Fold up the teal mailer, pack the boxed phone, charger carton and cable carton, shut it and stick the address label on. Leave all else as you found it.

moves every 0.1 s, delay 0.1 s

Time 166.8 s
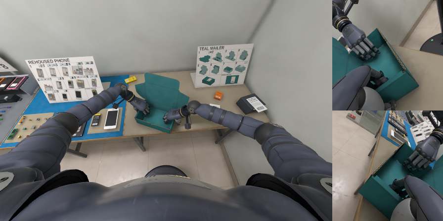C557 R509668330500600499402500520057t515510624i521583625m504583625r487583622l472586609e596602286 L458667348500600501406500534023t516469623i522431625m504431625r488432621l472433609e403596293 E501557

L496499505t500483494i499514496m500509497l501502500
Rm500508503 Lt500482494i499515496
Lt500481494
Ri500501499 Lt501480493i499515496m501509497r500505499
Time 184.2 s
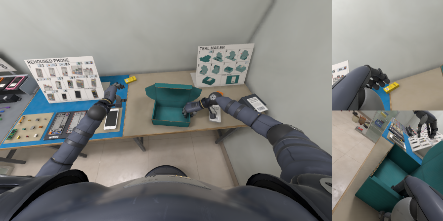C557 R536667342489599499401489505009t515530625i521554625m504553626r487555622l473553609e605597281 L435630361529577557521553418062t515492624i521415626m504415625r487414622l473412610e393616240 E501557

Rt504535485i499483493m501494495r501495498l500498499
Ri499482492m501492495
Rm501491496l501497499
Ri496481491l500498500
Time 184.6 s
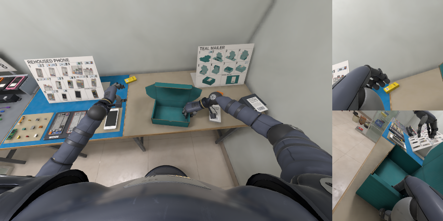C557 R536666342490599499401490505003t516535624i521553625m504553624r488552621l473552609e605597281 L435630361529577557521553418062t515492624i521415626m504415625r487414622l473412610e394616240 E501557

Rt503531486 L501499498
Ri502479490
L500499499
hold
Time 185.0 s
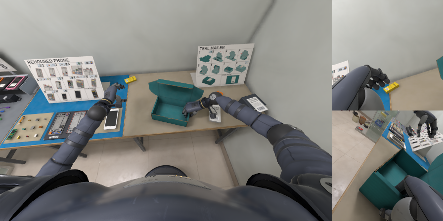C557 R536666342490599499401490506003t516535624i520554626m505552624r488551620l473551609e605597281 L435629360529577557521553418062t515492624i521415626m504415625r487414622l473412610e394616240 E501557

hold
B501500499
B509500495
B523500488
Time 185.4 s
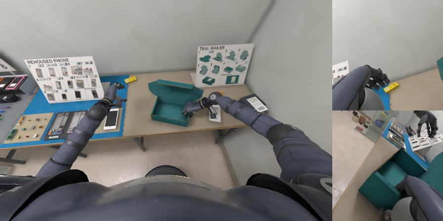C557 R536666342490599500401490506003t516535624i520554626m505552624r488551620l473550609e605597281 L435629361529577557521553418062t515492624i521415626m504415625r487414622l473412610e393616240 E501557

B538499479
B549499473
B554499471
R501501502 B552499472
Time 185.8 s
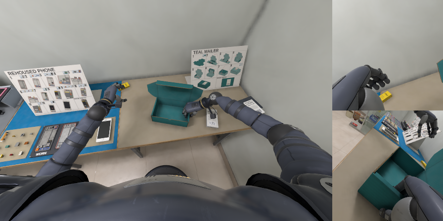C557 R536666342490599500401490505003t516535624i521554625m505553625r488551621l473551609e605597279 L435629360529577557521553418062t515492624i521415626m504415625r487414622l473412610e393616236 E501557

L501499498 B545499474
R500499496500500500500t501531486r500499500l500499500 B534499481
R499499497 L499498496 B519500490
hold
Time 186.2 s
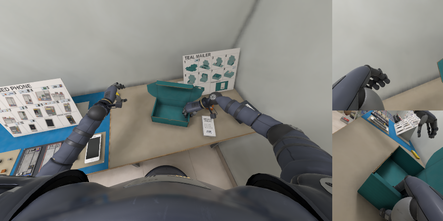C558 R536667341489599499401489505003t516535624i521554625m505553625r488552621l473551609e605597279 L435630360529577556521552417062t515492624i521415626m504415625r487414622l473412610e393616238 E501557

L499498496
hold
hold
Rm500493496r500498499l501499499
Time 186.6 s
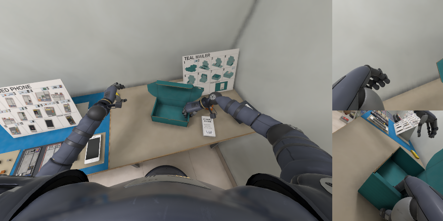C557 R536666342490599499401490505003t516535624i521554625m505552625r488552621l473550609e605597282 L435629361529577557521553418062t515492624i521415626m504415625r487414622l473412610e394616241 E501557

hold
hold
hold
hold
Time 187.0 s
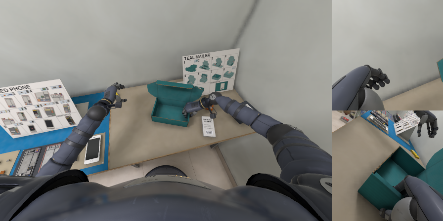C557 R536667342490599499401490505003t516535624i521554625m504553624r488551621l473550609e605597281 L435629360529577557521553418062t515492624i521415626m504415625r487414622l473412610e393616240 E501557

hold
R500501500500501501500t500516494i500489495m500496498r500499500
R500500499501501502500t501500500i500499500m500499500r500499500l500500501
R500500498501501502500t500499500i500502500m500502500r500502500l500502500
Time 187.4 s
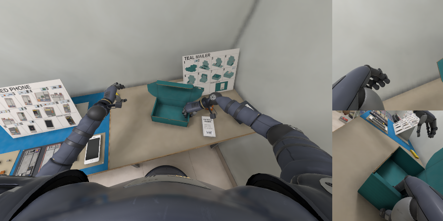C557 R536667342489599499401489506004t516534624i521554625m504553624r488551621l473550609e605597281 L435629360529577557521553418062t515492624i521415626m504415625r487414622l473412610e393616240 E501557

R500500498500501502500t500498500i499503500m500503500r500503500l500501499
R500501499500502502500t500498500i499504500m500504500r500505500l500505500
R500501500501502502500t499494499i500509499m500509500r500509500l499511500
R500500499501501502500t499486500i500516500m500515501r500519500l499521501
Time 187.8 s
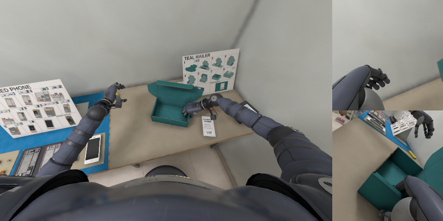C557 R536667342486599500401486508011t516531624i520558626m504556625r488555621l473554609e606598279 L435629360529577557521553418062t515492624i521415626m504415625r487414622l473412610e393616240 E501557

R500499498501501502500t499490500m500515501l500516501
R500491499l500511500
R500480500m500504500l501506500
R501469500i501500500
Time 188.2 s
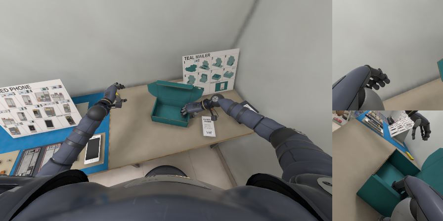C557 R535664341484599502402483509037t515520624i520573626m504572626r488573621l472573610e607598278 L435629360529577557521553418062t515492624i521415626m504415625r487414622l473412610e393616240 E501557

R502463497499500499500t500498500i501502500m500503500r500503500l500504500
R506463495t500490500i500510500m500511500r500511500l500511500
R513468491500500498500t500482500i500519500m500519500r500517501l500518498
R526480485500500496500t500476500i500524500m500523500r500521501l500521495e523479486
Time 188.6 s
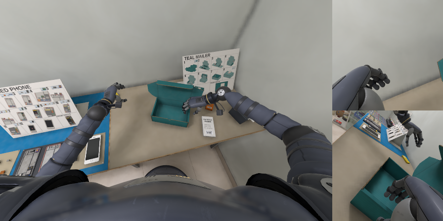C557 R537651340485599501402485510044t515517624i521576626m504577626r488577621l472579610e613592277 L435629360529577557521553418062t515492624i521415626m504415625r487414622l473412610e394616240 E501557

R538492481499500495500t500479499i500517500m500521499r500521500l500516494
R544497479499500494500
R544498478499500494500i500505499
R544498478499499494500
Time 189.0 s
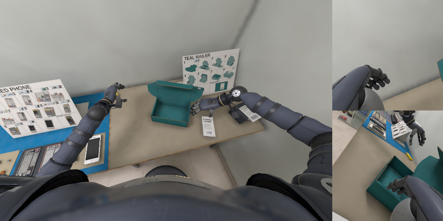C557 R552645332492600501401492510094t515492624i521600626m504603625r488603622l472601604e623583269 L435630360529577557521553418062t515492624i521415626m504415625r487414622l473412610e393616240 E501557

R540498480499499494500
R524498488
R508499496
hold
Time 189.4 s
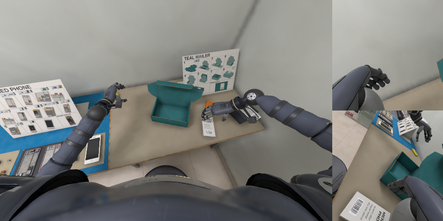C557 R568644325499600500400499509096t515490623i521604625m504604625r488604622l472603603e630576260 L435629361529577557521553418062t515492624i521415626m504415625r487414622l473412610e393616240 E501557

hold
hold
R500500500
hold
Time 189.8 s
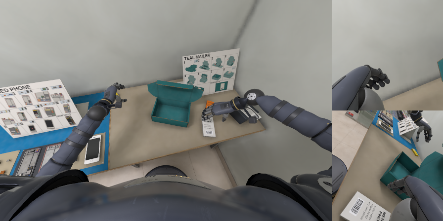C557 R568644324500600500400500509096t515490623i521604625m504604625r488604622l472603603e630576259 L435630360529577557521553418062t515492624i521415626m504415625r487414622l473412610e394616240 E501557

hold
hold
R500514500
R500530500
R500536499
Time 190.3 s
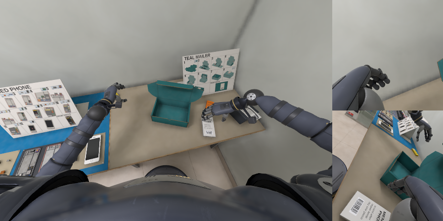C557 R568646325500600500400499509096t515490623i521604625m504604625r488604622l472603603e630577260 L435630360529577557521553418062t515492624i521415626m504415625r487414622l473412610e394616240 E501557

R500534500
R500531499e494510505
R500528499e494510505
R500521500
